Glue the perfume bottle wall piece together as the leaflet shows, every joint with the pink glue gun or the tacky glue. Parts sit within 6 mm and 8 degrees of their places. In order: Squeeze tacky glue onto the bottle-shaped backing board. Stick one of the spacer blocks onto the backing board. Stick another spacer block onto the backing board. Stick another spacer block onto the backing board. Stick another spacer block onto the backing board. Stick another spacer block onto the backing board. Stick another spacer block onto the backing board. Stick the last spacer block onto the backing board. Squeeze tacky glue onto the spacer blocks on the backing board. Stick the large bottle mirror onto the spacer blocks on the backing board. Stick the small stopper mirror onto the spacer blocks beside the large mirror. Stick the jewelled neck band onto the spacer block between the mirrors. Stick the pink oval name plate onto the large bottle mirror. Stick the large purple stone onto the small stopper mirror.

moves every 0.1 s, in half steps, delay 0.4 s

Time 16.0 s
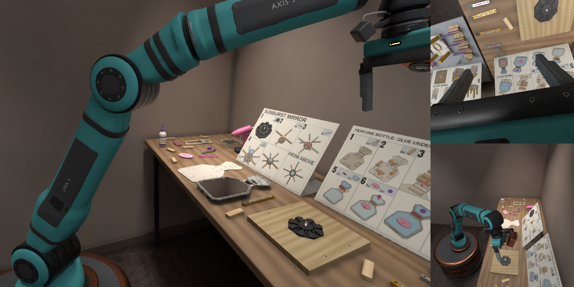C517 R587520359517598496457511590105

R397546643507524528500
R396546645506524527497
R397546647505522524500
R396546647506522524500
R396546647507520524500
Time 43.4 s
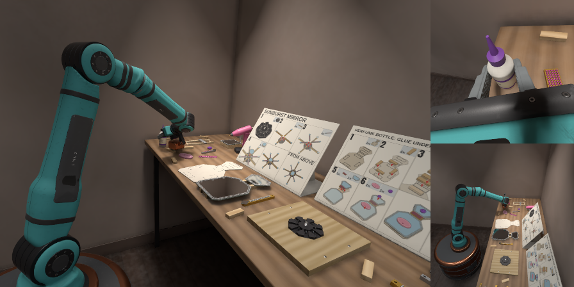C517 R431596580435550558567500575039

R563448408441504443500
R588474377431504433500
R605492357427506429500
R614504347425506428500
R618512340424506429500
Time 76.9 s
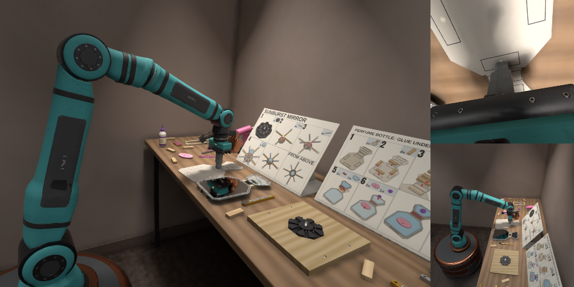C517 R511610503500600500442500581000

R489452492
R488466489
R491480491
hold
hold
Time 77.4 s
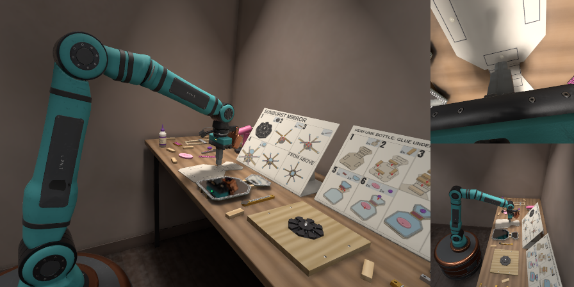C517 R511602502500600500442500581000

hold
R485472504500502500513
R469448509500506500539
R431430524500510500500
R397428535500514500540
R366442547500516500523
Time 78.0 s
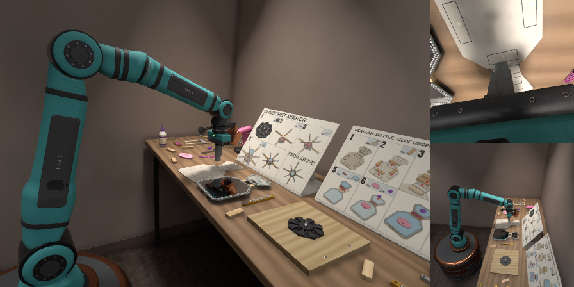C517 R510600502500600500442500581000

R352458551500518500520
R344480554500518500500
R343498554500518500500
R350520552502518501500
R363538546502518501500
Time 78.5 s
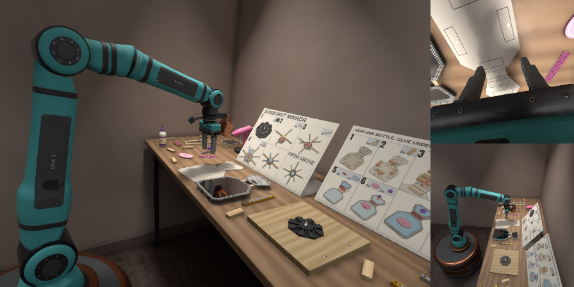C517 R493588507500600500448500585072

R395552533501516503500
R428558522501512503500
R462546512
hold
hold
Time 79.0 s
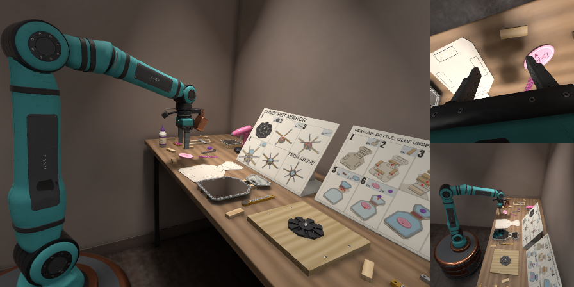C517 R465590518501600500459501591080

hold
R499498497
hold
R499500497
R499514497
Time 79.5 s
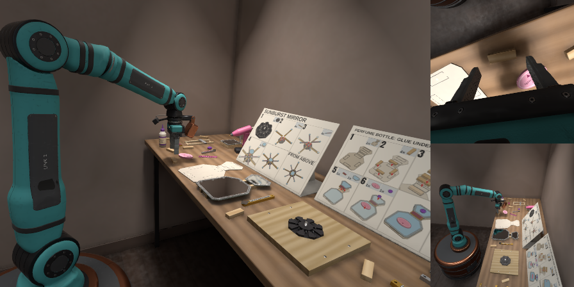C517 R458597520500600500463500593080

R499534497
R499552497
R501562498
R499554497
R501540498501500498500
R499522497
hold
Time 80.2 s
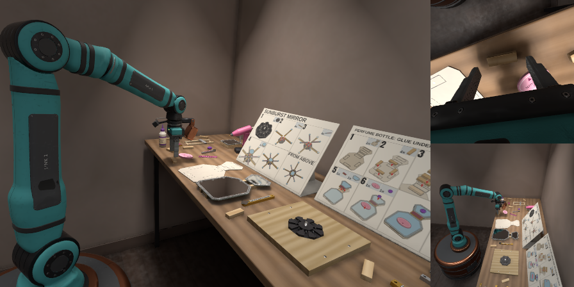C517 R458603520500600500463500593080

hold
hold
hold
R498498499500500500460
R498498499500500500460
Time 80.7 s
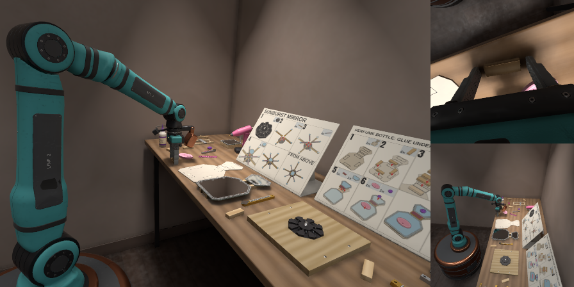C517 R458610520500600500463500593080

R499498497500500500460
R501498498500500500460
R501498498500500500490
R501498498500500500490
R499490497500500500490
R499478497
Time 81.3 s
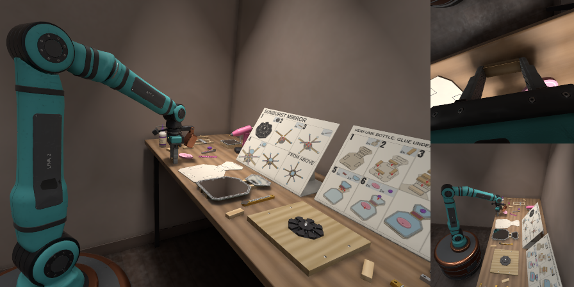C517 R458610520500600500463500593059

R504456491500498500500
R512430477500494500500
R529416449500490500500
R548414414500484500500
R566430382500480500500
R578452362500478500500
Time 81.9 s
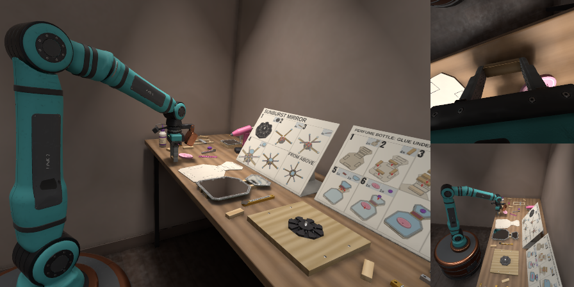C517 R459605519500600500462500592059

R580478354500478500500
R581504355498478499500
R568528375498480499500
R549546408498484499500
R529546445499488497500
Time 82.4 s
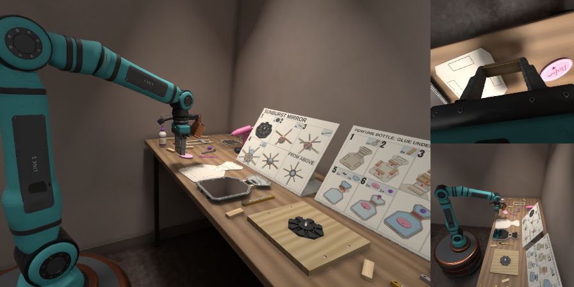C517 R471592498500600501451499587059

R514534473
hold
R501504496
hold
hold
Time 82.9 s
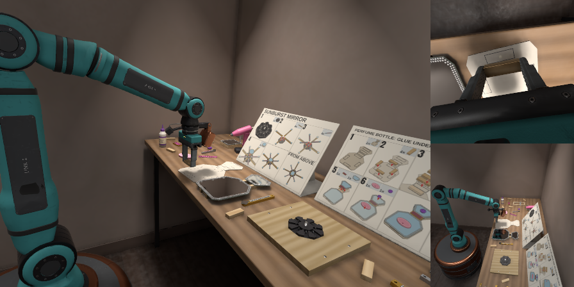C517 R480599481500600500442500581059

hold
R498510499
R498522499
R498536499
R498542499
R498540499
R498532499
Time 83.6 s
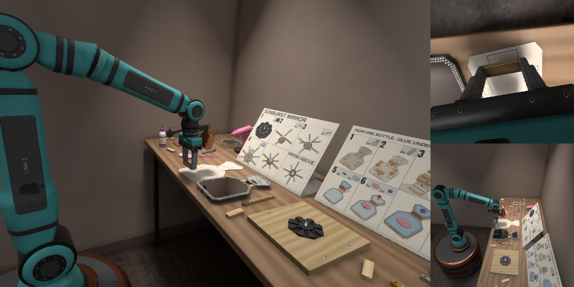C517 R481601480500600500441500581059

R498518499500500500500
R498508499500500500515
hold
hold
R500498500
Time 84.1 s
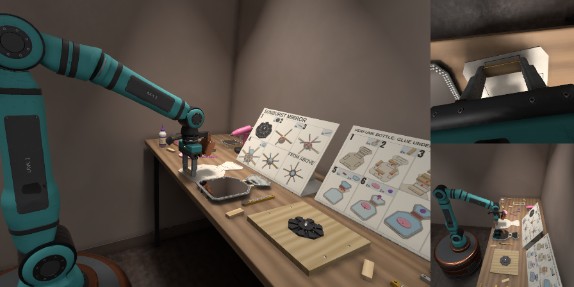C517 R481608480500600500441500581059

hold
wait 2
R498484499
R500468497500502500500
R505438489500514500500
R514416473500530500503
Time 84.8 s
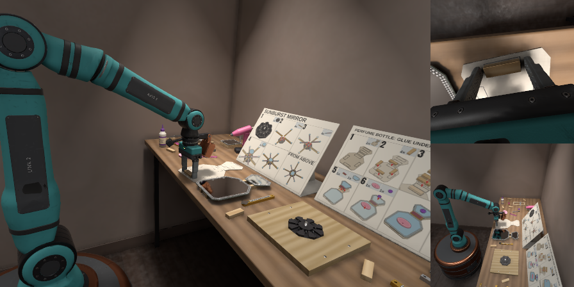C517 R481609481500600500441500581074

R534406441500552500500
R554410409500570500500
R571426382500578500500
R580442367500580500505
R584458356498580499500
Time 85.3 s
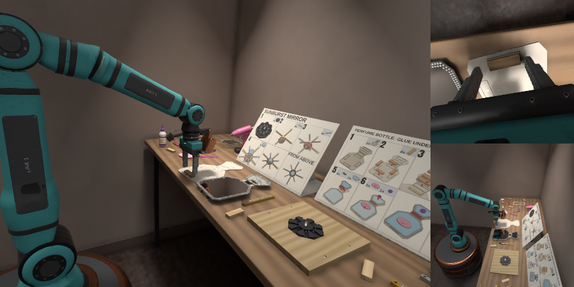C517 R482600479500600500449500586074

R588470353498580500500
R589482352498578500500
R588492350498578500500
R589502351498580500500
R588514352498582500500
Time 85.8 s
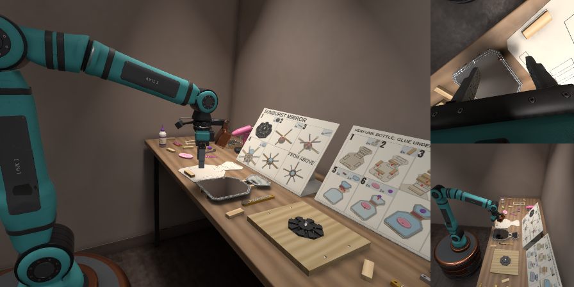C517 R496587455500600501498499600079

R584530359497582499500
R576544371497580499500
R557556402497570499500
R537558435497556500500
R519542466497536500500
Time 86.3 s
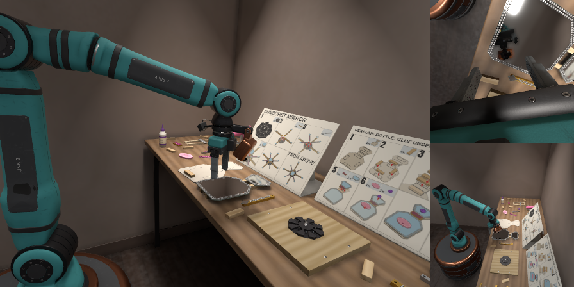C517 R514587427499600501551499586079

R506524484
hold
hold
hold
R499498502
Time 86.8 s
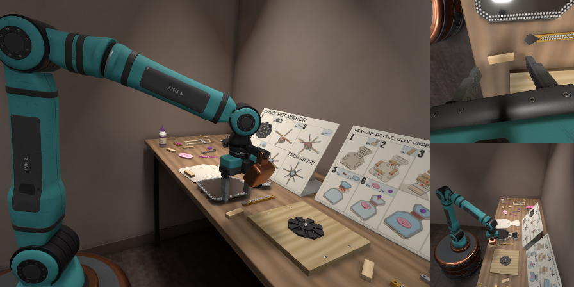C517 R523596411499600501581500559079

hold
hold
hold
R498496503
hold
hold
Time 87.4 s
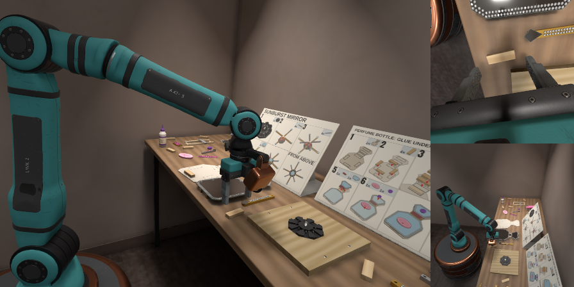C517 R524597411500600500582500558079

hold
R497498500
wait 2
R496516499
R495534497
R493554495
R495560497
R495554497
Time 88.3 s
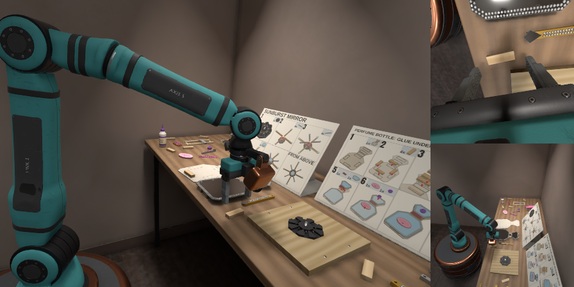C517 R524598411500600500581500558079

R497540498
R497524500
R497510500
hold
hold
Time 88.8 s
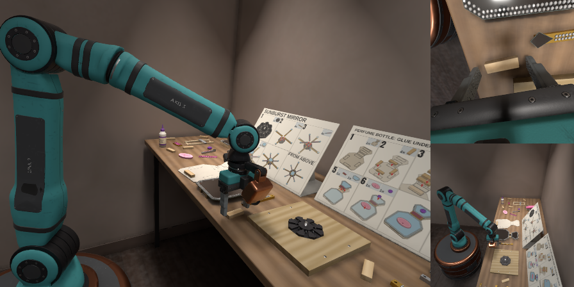C517 R523608410499600500582500558079

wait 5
R498496499498500499460
R498496499498500499460
R497498500500500500460
R497498500501500498460
R497498500501500498490
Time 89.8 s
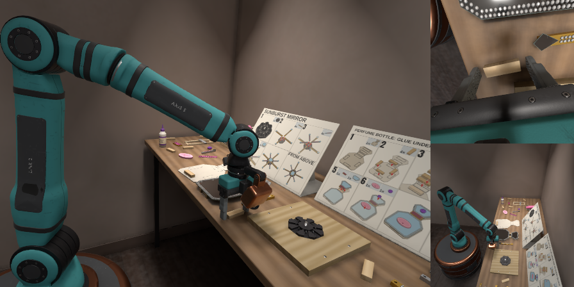C517 R523610410500600500582500558078

R497498500500500500490
R497490500500500500490
R498478499
R495454507
R492428519
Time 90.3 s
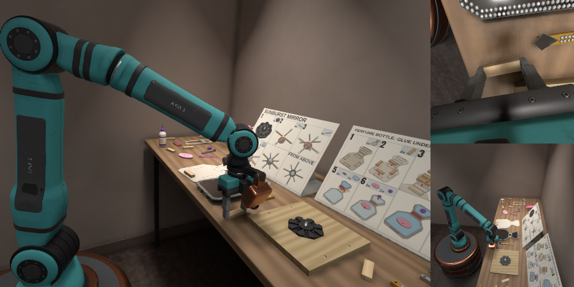C517 R523610410500600500581500558059

R483412552
R472410588
R461420624
R455438647
R451454659
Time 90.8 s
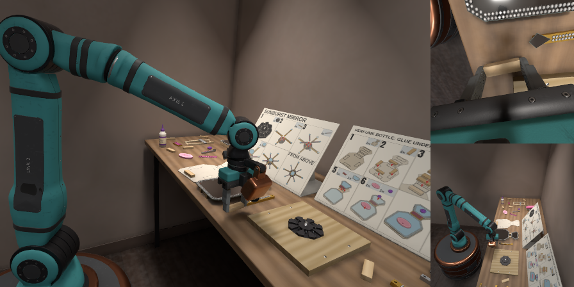C517 R522601413500600500582500558059

R447468664
R448484667
R447498668
R450516663
R450536656502498501500
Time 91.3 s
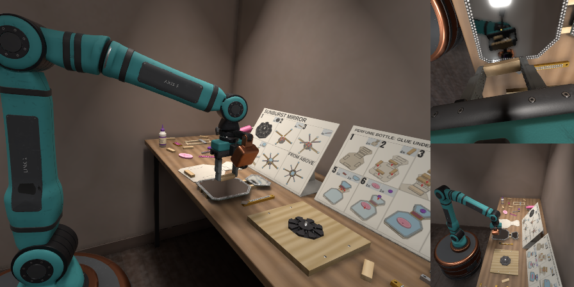C517 R514589440500600499582500558059

R459552630
R469562596
R481556558
R490538527
hold
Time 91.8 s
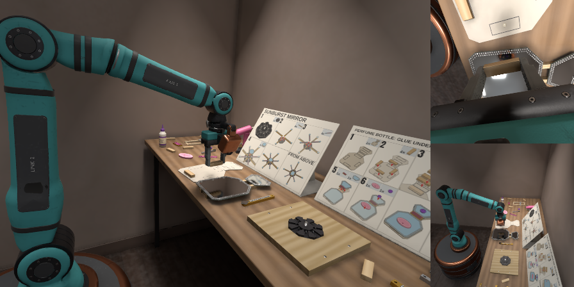C517 R505592471500600499581500558059

hold
hold
hold
hold
hold
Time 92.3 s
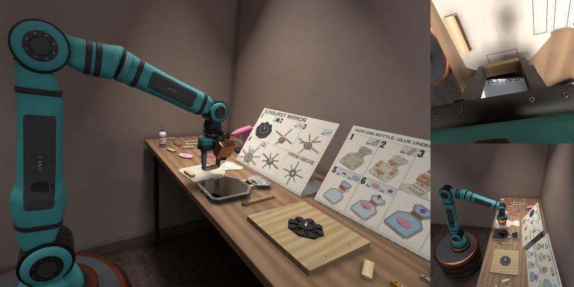C517 R503600478500600500581500559059

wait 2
R501510498
R501522498
R500538500
R498544499
R497540500
R498530499
R498516499
R498508499501500498515
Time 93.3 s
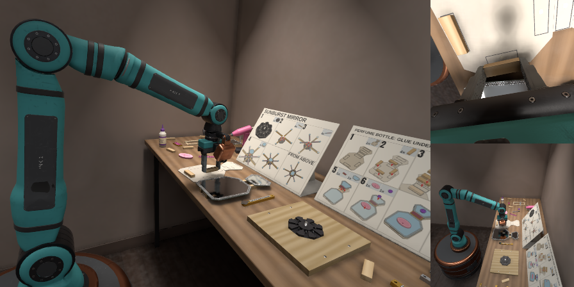C517 R503604478500600500581500559059

hold
R498500499
hold
hold
hold
